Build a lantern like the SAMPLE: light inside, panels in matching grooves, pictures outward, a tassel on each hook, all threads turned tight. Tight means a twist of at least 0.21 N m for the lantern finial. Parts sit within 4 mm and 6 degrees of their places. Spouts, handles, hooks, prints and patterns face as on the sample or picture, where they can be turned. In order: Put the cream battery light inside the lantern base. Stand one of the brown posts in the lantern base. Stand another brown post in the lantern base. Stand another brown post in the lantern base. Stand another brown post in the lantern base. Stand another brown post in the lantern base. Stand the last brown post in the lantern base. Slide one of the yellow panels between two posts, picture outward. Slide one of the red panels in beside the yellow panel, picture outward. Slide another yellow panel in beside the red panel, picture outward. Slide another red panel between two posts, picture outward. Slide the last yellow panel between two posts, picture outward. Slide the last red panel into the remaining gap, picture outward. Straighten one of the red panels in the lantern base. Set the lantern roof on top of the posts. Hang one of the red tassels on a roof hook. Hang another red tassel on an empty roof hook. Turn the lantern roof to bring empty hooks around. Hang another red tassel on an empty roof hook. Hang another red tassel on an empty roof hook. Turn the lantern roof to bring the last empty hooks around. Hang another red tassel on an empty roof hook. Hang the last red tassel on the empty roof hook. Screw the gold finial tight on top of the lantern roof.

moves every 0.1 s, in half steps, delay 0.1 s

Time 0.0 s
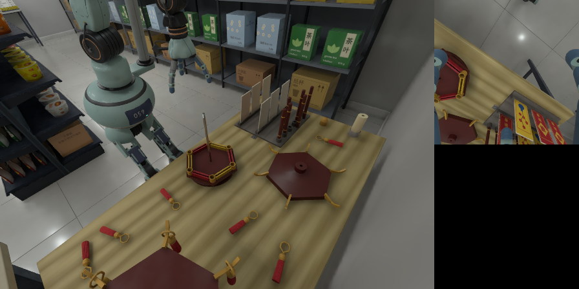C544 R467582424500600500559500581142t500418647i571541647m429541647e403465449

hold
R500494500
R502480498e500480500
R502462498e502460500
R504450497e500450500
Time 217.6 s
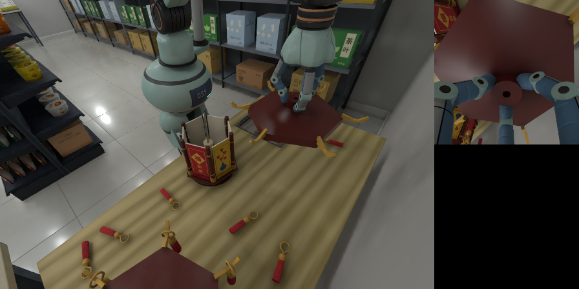C544 R540563346500600500582500443029t500477646i520511646m481511646e494470413

R454500517
R431500526500502498500
R418502532500504498500
R408502534500504500500
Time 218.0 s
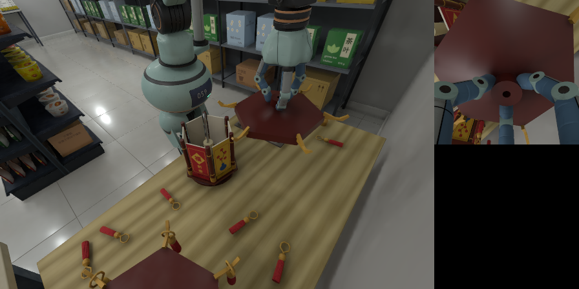C544 R527563351501600500581499442029t500477646i520511646m481511646e487462418

R406502534500504502500
R410502534500504502500
R410502535
R406502536500504500500
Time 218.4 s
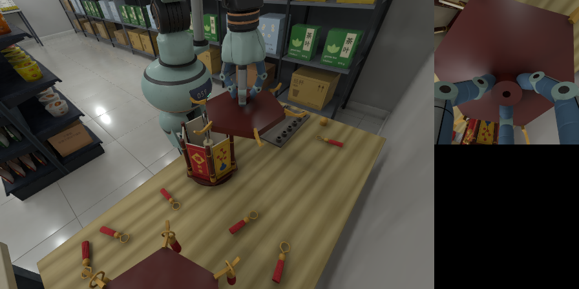C544 R506564359501600500580499440029t500477646i520511646m481511646e477454426

R410502534500504500500
R418502530500504502500
R431502526
R454510517500502502500
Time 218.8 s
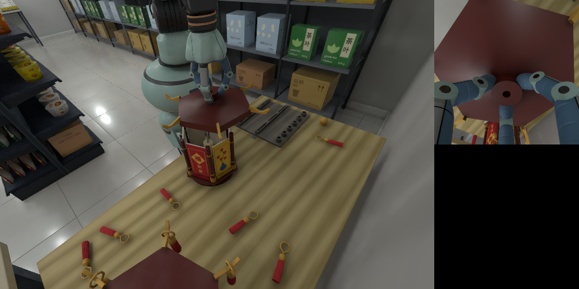C544 R488565365501600499578499438029t500477646i520511646m481511646e469450433

R475516510
R490512503
hold
hold
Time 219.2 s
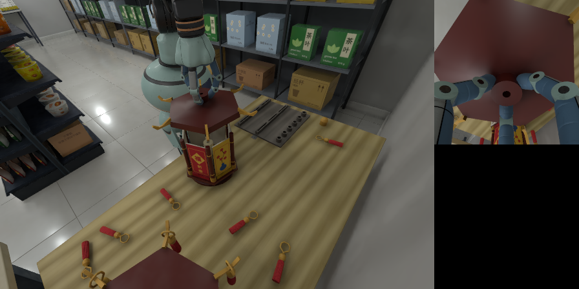C544 R485567367500600499578499437029t500477646i520511646m481511646e468450433

hold
R500508500
R498518500
R500522500
R500522500
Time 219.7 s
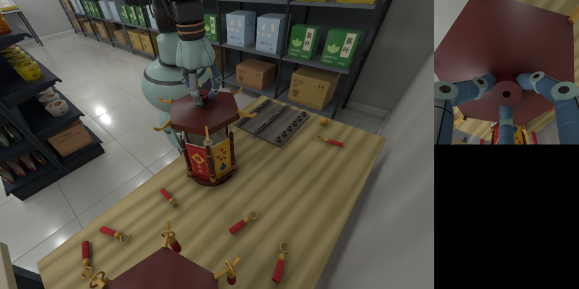C544 R485570367500600499578499437029t500477646i520511646m481511646e469450431

R500520500
R500520500
R500522500
R500524500
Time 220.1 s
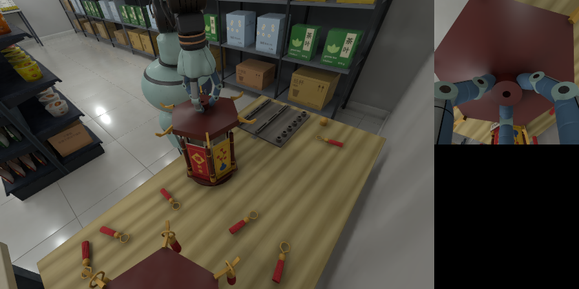C544 R485575367500600499578499437029t500477646i520511646m481511646e470452428

R500530500
R500536500
R500532500
R500524502
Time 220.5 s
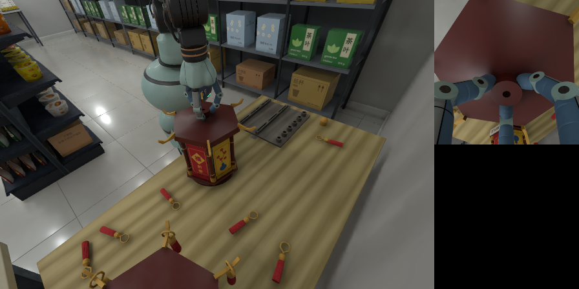C544 R485582367500600500578500437029t500477646i520511646m481511646e471455423

R500518500
R500514500
R500508500
hold
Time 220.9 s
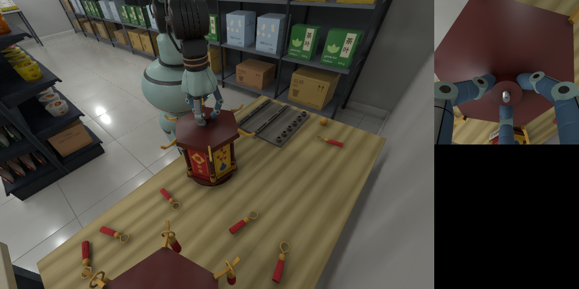C544 R485585367500600499578499437029t500477646i520511646m481511646e472456421

hold
Rt500506498i492496497m508496497
Rt500499500i499500500m501500500
Rt500498500i502501500m498501500
Rt500496500i503502500m497502500
Rt500491500i508505500m492505500
Rt500491500i508505500m491505500
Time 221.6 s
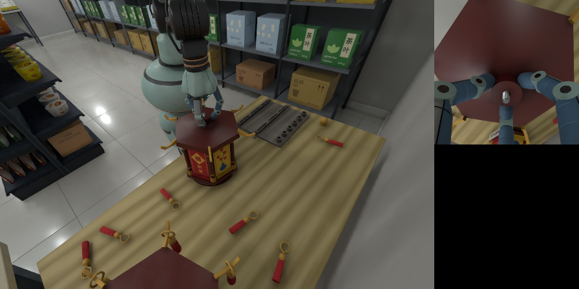C544 R485586367500600499578499437035t500474646i522512647m478512646e472456421

Rt500494500i506504500m494504500
Ri502502500
R499488496500502500500
R501468490500504500500
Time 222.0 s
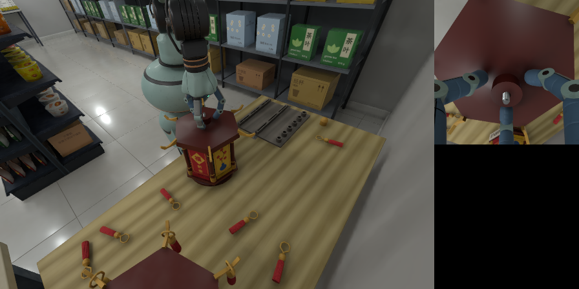C544 R485585367500600499578499437051t500467646i529517647m471517647e472455421

R500464470498512498500
R497478442493522497500
R495494414491534495500
R490506392489542494500
